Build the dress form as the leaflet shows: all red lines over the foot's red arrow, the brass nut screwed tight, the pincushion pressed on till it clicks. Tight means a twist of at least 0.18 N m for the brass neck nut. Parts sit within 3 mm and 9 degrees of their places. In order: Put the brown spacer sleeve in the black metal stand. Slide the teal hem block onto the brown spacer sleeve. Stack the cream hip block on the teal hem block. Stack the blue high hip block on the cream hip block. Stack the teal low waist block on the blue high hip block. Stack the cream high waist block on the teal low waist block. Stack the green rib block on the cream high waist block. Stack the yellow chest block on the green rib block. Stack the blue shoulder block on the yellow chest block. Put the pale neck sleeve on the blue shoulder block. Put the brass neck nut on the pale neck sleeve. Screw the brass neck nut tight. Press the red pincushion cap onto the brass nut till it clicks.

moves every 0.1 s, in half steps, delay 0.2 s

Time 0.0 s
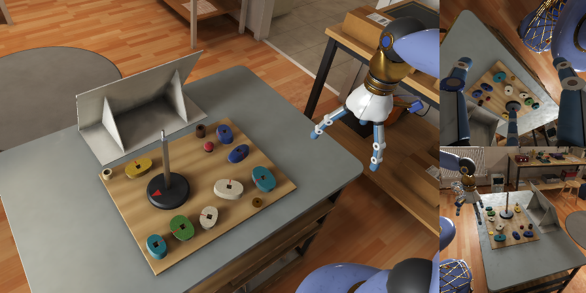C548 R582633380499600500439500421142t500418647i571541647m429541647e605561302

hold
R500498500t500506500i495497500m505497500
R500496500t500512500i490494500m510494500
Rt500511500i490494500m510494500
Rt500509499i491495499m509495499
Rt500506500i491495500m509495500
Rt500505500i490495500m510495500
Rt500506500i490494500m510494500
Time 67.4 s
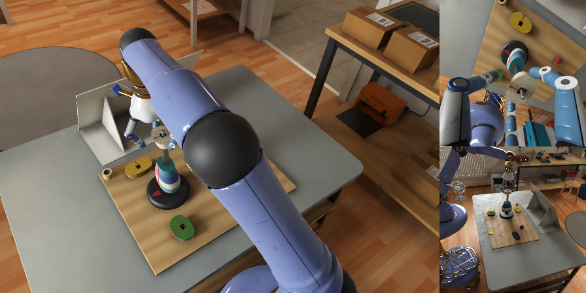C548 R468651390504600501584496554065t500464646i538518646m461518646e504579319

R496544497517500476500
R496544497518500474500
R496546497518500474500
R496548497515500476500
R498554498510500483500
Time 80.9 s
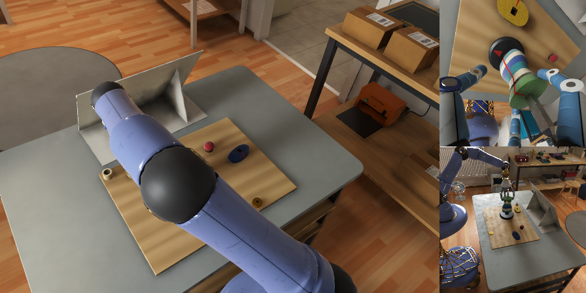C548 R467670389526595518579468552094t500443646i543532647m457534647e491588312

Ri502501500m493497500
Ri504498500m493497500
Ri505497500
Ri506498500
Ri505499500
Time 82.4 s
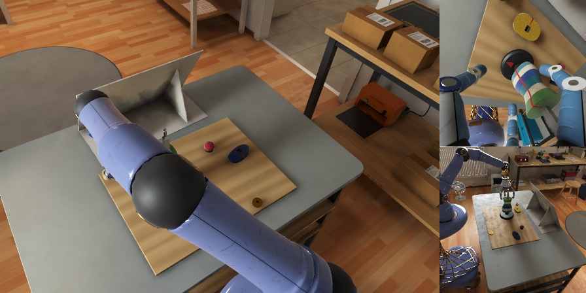C548 R454676386520596517580474554098t500444646i550529647m450528647e487593313

R466572576494494529500t500503500i496498500m504498500
R476568574494494529500t500499500i498499500
R488552557495496524500t500504499i493496499m507496499
R495534540498496518500t500502500i498499500m502499500
R499516520t500503500i497498500m503498500
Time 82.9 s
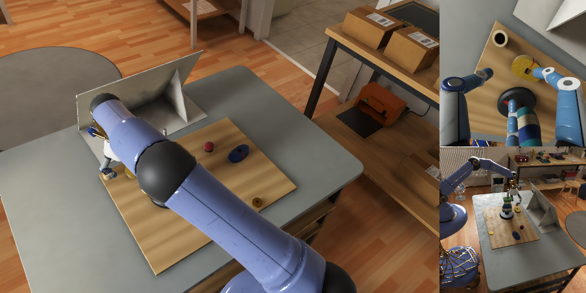C548 R442694402500599511581493558077t500454647i540523647m460523647e485606332

Ri501500500m498501500
hold
R500500502500500502500
hold
hold
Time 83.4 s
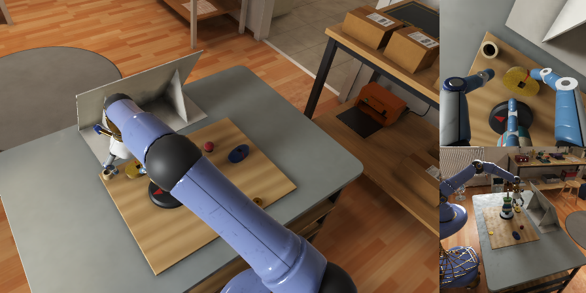C548 R441699407492599510581500559071t500456646i537521646m462522646e487609337

hold
R500512500500502500500
R500528500
R500536500
R500534500t500502500i498499500m502499500
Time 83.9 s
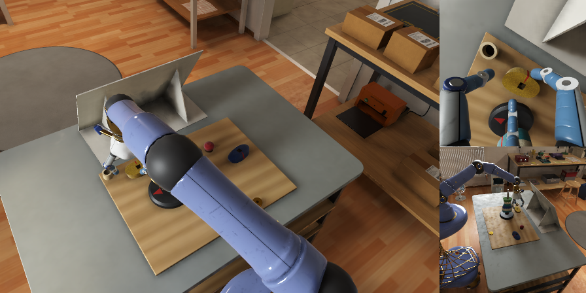C548 R441701408492599510581501559072t500456646i538522646m462522646e487609338

R500524500t500508500i493496500m507496500
Rt500512500i490494500m510494500
Rt500511500i490495500m510494500
R500500500t500501500i497499500m503498500
Rt500501499i494497498m506497498
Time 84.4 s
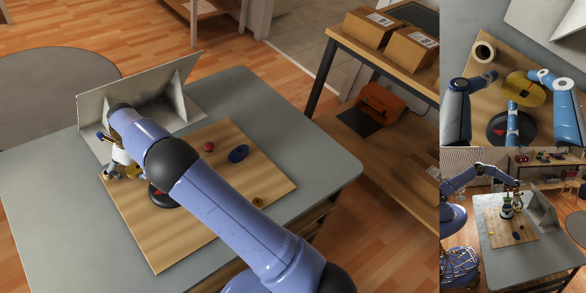C548 R441707408492599510581501559057t500466646i532518647m467519646e486613339

R500502500i492497498m507497498
Rt500502499i492497498
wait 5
Ri493498498
hold
hold
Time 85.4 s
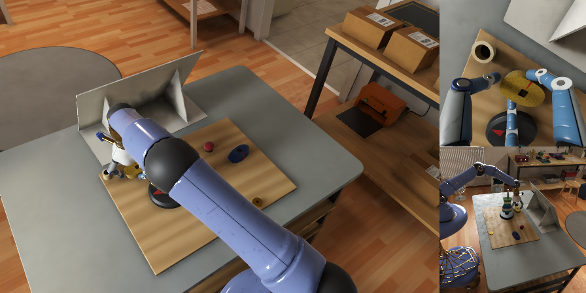C548 R441707408492599510581501559053t500468645i532516646m468516646e486613339

hold
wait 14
R500486500
R502466500500498500500
R502442500500490500500
R502422498500480498500
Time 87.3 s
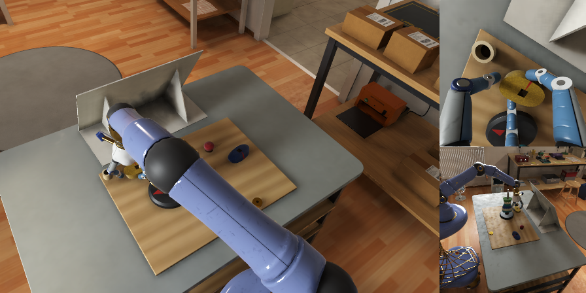C548 R441706408492599510581501559053t500468645i532515646m467516646e486613339

R507402495500464498500
R511390491500448498500
R518386486500438498500e534440486
R523388481501436496500
R530388474501436496500
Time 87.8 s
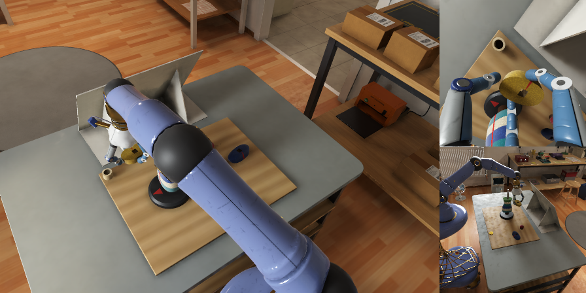C548 R442685407490599509564499577053t500468645i532515646m467516646e492601337

R538388469500440498500
R545390464500442500500
R552394460500442500500
R560400459500440498500
R568410461500438498500
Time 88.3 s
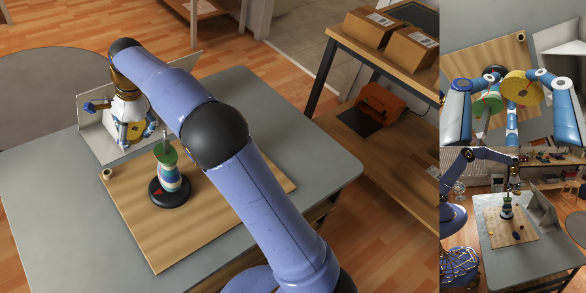C548 R451656399488599505514497599053t500468645i532515646m467516646e504584330

R577436464502438500500
R583464471502440500500
R569490479500454500500
R550506488500470500500
R527510495500484500500
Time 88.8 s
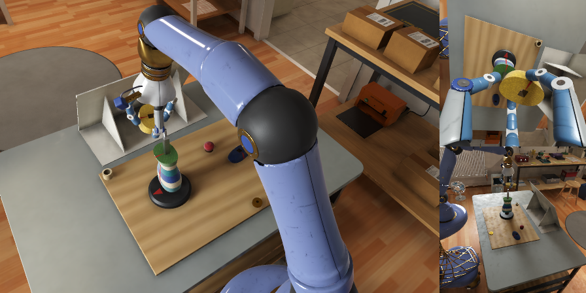C548 R467638390485599502466493594053t500468645i532515646m467516646e522570322

hold
hold
hold
hold
hold
